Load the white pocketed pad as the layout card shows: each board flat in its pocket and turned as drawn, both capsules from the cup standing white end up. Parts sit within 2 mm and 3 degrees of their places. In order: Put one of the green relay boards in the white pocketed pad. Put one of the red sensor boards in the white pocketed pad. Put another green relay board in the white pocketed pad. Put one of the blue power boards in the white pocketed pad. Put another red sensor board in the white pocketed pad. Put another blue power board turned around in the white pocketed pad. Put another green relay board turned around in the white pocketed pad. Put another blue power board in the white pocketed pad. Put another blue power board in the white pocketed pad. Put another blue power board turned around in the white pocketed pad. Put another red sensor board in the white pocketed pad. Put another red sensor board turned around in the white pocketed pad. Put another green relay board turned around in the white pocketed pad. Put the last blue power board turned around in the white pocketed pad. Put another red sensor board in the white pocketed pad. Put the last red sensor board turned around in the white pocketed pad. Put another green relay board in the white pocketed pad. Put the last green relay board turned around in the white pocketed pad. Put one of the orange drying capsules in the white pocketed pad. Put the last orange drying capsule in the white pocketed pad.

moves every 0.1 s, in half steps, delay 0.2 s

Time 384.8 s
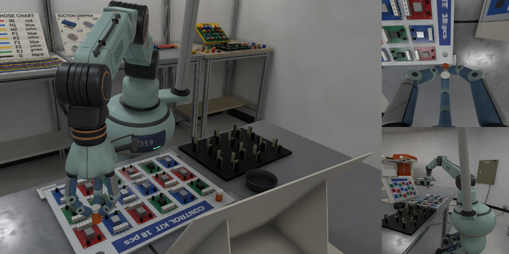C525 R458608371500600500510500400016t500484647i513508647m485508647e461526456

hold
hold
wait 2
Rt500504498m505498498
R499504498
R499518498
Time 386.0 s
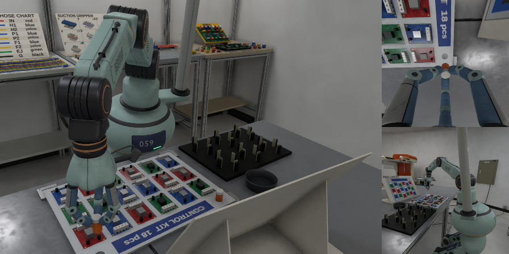C525 R458617371500600500510500400016t500485647i513508647m485509647e461531454

R501536498
R500516500
R500504500
hold
hold
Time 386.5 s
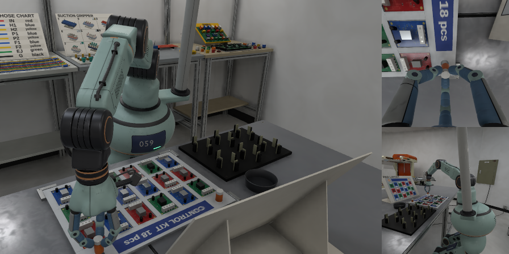C525 R458628371500600500510500400016t500485647i513508647m485509647e461535452

R499502502
R499504502
R499508502
R500514500
R500516500
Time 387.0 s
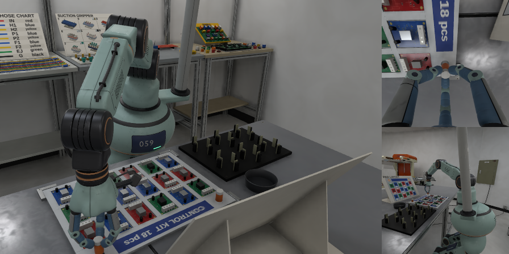C525 R457629371500600500510500400016t500485647i513508647m485509647e461535452

R500516500
R500512500
R500506500
hold
hold
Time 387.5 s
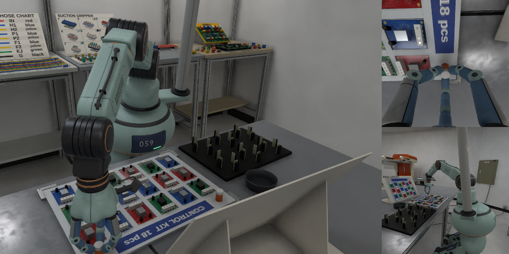C525 R457632371500600500510500400016t500485647i513508647m485509647e461536452

Rt500503499i497498498m503498498
Rt500501500i499499500m501499500
Rt500499500i501501500m499501500
R500502500t500497500i503502500m497502500
Rt500495500i504503500m496503500
Rt500484500i514508500m486508500
Rt500476500i523513500m478512500
Rt500478500
hold
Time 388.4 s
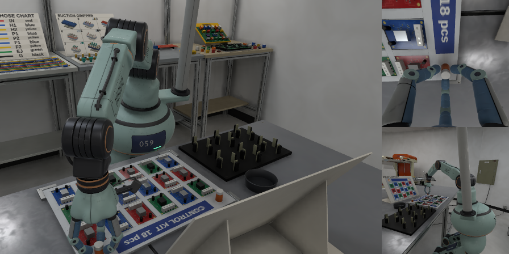C525 R457632371500600500510500400047t500468647i527516647m472516647e461536452

hold
hold
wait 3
R500498500
R500486500
R499472502
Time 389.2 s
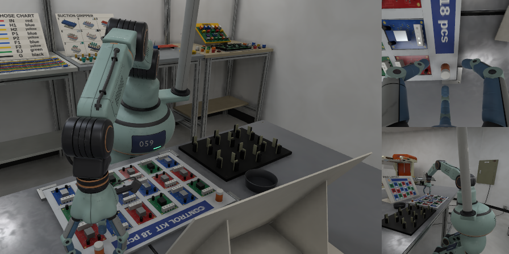C525 R457632371500600500510500400074t500455647i539523647m461522647e461536452

R500452508
R499434518
R499422541
R499424566
R499422581
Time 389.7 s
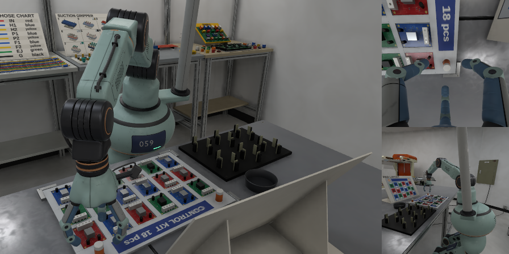C525 R457618376500600500510500400074t500455647i539523647m461522647e462524458

R497428580
R496442559
R499462535
R500480516
hold
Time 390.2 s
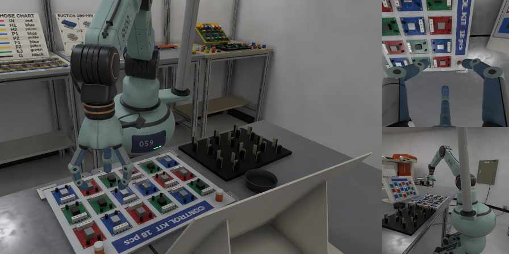C525 R457601392500600499510499400074t500455647i539523647m461522647e463503474

hold
hold
hold
hold
hold
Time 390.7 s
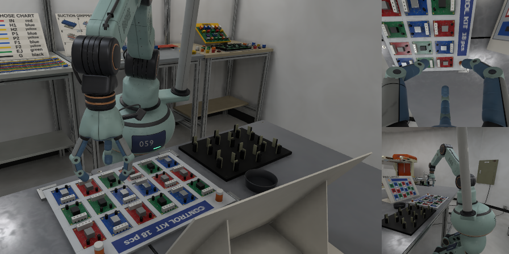C525 R457600394500600500510500400074t500455647i539523647m461522647e463503474

hold
hold
hold
hold
hold
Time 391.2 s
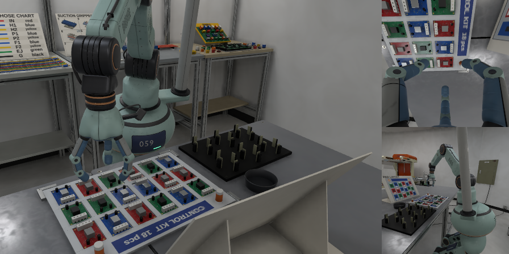C525 R457600394500600500510500400074t500455647i539523647m461522647e463503474

done
